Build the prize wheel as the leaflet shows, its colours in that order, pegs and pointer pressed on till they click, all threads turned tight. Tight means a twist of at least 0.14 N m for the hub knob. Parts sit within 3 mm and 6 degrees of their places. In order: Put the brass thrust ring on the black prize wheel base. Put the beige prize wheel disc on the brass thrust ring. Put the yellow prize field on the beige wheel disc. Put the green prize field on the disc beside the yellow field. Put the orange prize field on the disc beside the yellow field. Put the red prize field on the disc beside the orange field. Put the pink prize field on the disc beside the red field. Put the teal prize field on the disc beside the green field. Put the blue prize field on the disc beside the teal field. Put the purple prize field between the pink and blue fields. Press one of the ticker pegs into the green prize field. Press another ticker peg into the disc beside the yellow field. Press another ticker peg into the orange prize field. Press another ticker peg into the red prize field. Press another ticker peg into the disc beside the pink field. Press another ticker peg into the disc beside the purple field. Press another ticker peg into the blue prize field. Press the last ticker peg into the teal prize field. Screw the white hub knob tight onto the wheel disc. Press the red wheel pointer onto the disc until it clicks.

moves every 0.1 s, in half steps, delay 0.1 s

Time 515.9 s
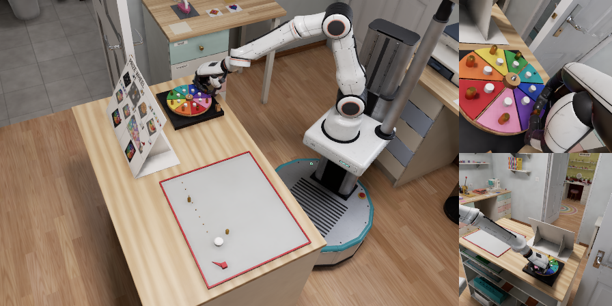C549 R489806602493600504414492551000t524550653i526578655m509564588r486561580l469559572e606685565

R504510499t502508497i502492496
R504508499t501503499i501497499
R504506499t500499500i500500501
R502504498t500498500i500501500
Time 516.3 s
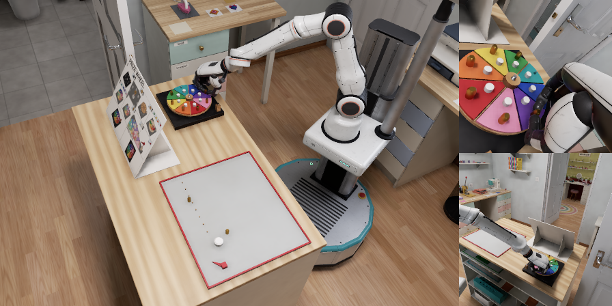C549 R490806602494600504414493551000t524550653i527579655m509564588r486561580l469559572e606685565

R502502498t500498500i499501500
R502496498t500497500i499502499
R502478498t501493502i499507500m500499503r500499502l500499502
R503458492t500488501i498514500m500499508r500500505
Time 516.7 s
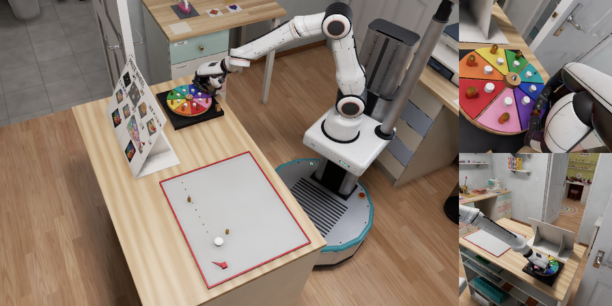C549 R490806602494600504414493551003t524548653i526581655m509564588r486561580l469559572e606685565

R507458459500498500500t500492501i498511501m500499508r500497508l501497507
R512476421t500497500i499506501m500500509r500499504l501499505
R515490401500498500500m500500508r500496506l502497505
R515496393500496500500m500499507r500498507l501498504
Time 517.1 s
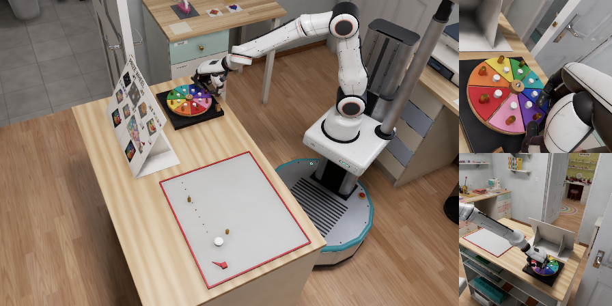C549 R491799591494600504414493551018t524539654i524593656m509563599r486559587l469557579e613682560

R517500389m500499505l501498504
R517500391498496498500r500500503
R515502391r500500501l500501502
R515502391498496498500
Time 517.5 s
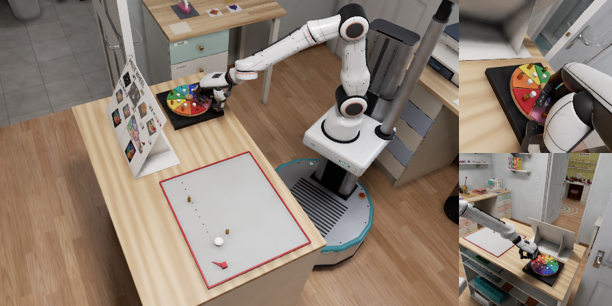C549 R495798567493600504413492549017t524539654i524593656m509562605r486557593l470554583e617681554

R517502391l500501502
R517500391498496500500
R515500393
R515502391496496497500
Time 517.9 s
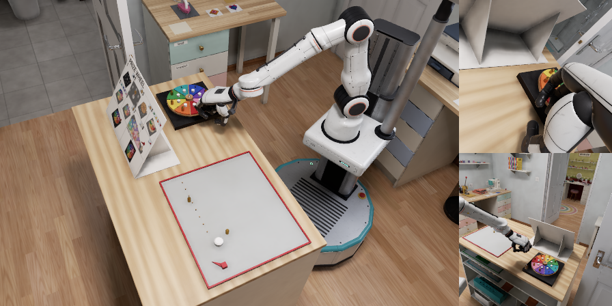C549 R497798546493600505412492547017t524539654i524593656m509562605r486557593l470555585e618681551

R517502391496496497500
R517500391498496498500
R515500393498496498500
R515502393498496498500
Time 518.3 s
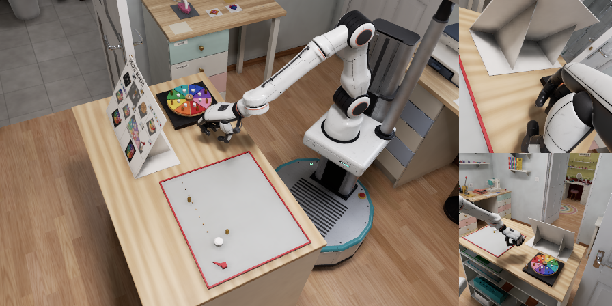C549 R501798520493600504411492545017t524539654i524593656m509562605r486557593l470555585e616682543

R517500393498496500500
R517500393498496500500
R516500395498496498500
R516500395496496497500
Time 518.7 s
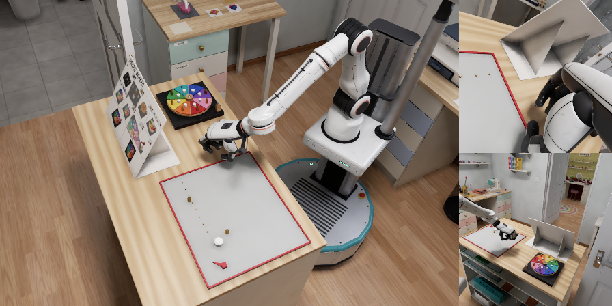C549 R504798499493600504410492543017t524539654i524593656m509562605r486557593l470555585e613684537

R515500393496496499500
R515498393498496500500
R516498395498496500500
R516500397498496500500
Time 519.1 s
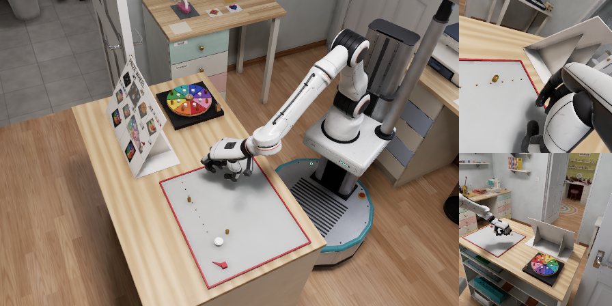C549 R507798475493600504409493541017t524539654i524593656m509562605r486557593l470555585e610688527

R516500395498496500500
R514498395498496500500
R516498397498496500500
R516504397498496500500
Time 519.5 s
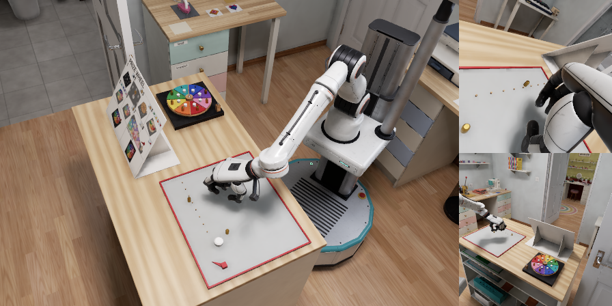C549 R511798451493600504408493539017t524539654i524593656m509562605r486557593l470555585e607695514

R514516405498496500500
R512530419498496500500
R507542450498496500500
R503544480
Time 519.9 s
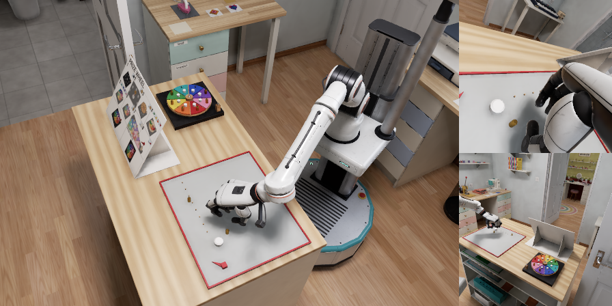C549 R514802430494600504407493537017t524539654i524593656m509562605r486557593l470555585e604706502

R498526500
R499506504
hold
hold
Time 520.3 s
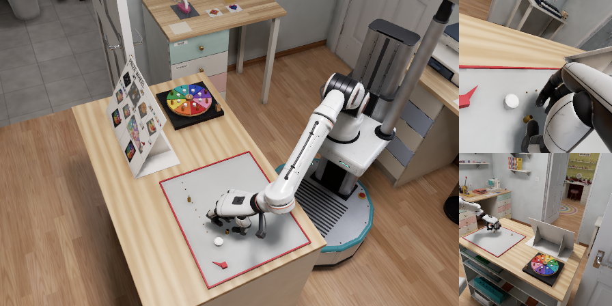C549 R514808427494600503407493536017t524539654i524593656m509562605r486557593l470555585e603709499

hold
hold
R499498504
R499498506
hold
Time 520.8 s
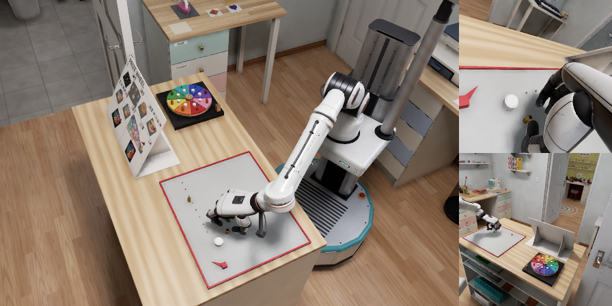C549 R514808427494600503407493536017t524539654i524593656m509562605r486557593l470555585e603708499

hold
hold
R500510502t500505500i500495500
R502520502
R502526502
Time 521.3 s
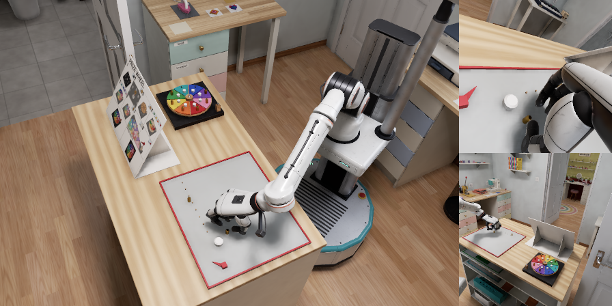C549 R514810428494600503407493536014t524542654i524591656m509562605r486557593l470555585e603709499

R500524500i500495500
R500518502t500501500i501495500
R500510502t500501500i501495500
Rt500503500i501495500
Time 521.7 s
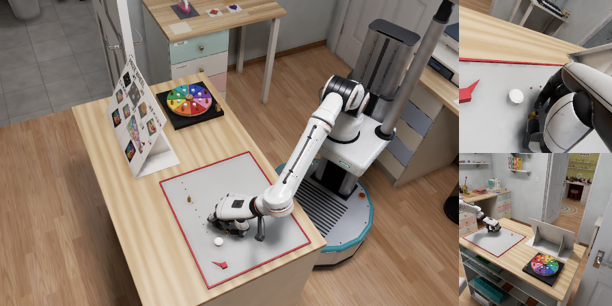C549 R514815427494600503407493536008t524545654i525586657m509562605r486557593l470555585e602711498

Rt500504500i500495500
R502498502i500495500
Rt500504500i500495500
Rt500500501i500498500
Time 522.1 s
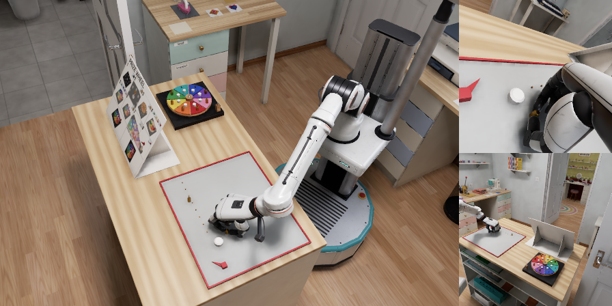C549 R514815427494600503407493536002t524548654i526581657m509562605r486557593l470555585e602711498

Rt501503499i501496498m499500499r500501499l501500499
Rt501508496i502492495m500500496r500500496l501500496
Rt501512494i502489493m500499495
Rm500500495r500500496l501501496
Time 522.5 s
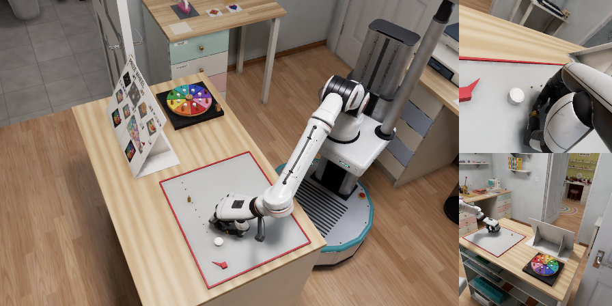C549 R514815428494600503407493536000t525550654i526579656m509562603r486557591l470556582e602711498

Rt501512495i502488494m500500495r500500496l501501496
R500496502m500500496r500500496
R500492502m500500496r500501496l500501497
R500488502t502512495m500500496r500501496l500501497
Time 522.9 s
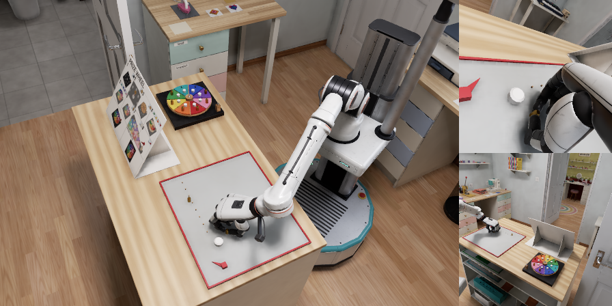C549 R514815427494600503407493536000t524550654i526578656m509562597r486557587l470557578e602711498

R500478502
R502468502m500500496r499501496l500501497
R501458506500496500500
R497452516500490500500m500501497r499502498l500501497
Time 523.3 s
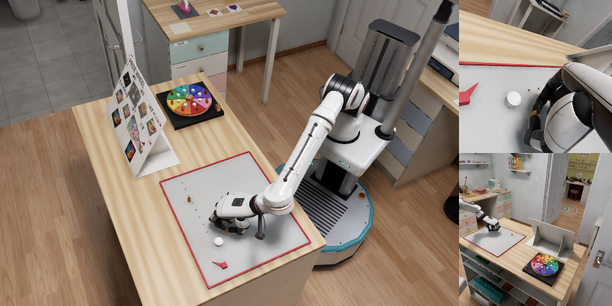C549 R514811427494600503407493536000t524550654i526578656m509562593r486558583l470558575e603709499

R491448541500488500500
R486448569500488500500m500502498r500502499l500501499
R482460590498488500500
R480476602498488500500r500502499
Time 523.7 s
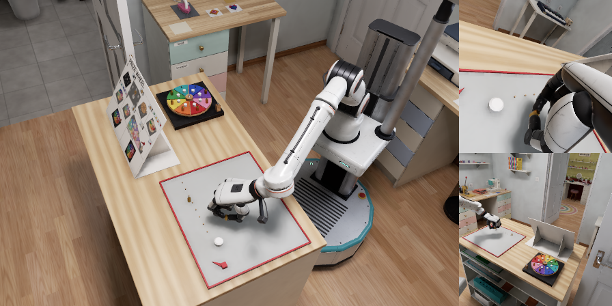C549 R512800436493600502404493528000t524550654i526578656m509563590r486559580l469559572e606700508

R479490608500488500500
R480496606502488500500
R480498606502488500500
R477498608500488500500
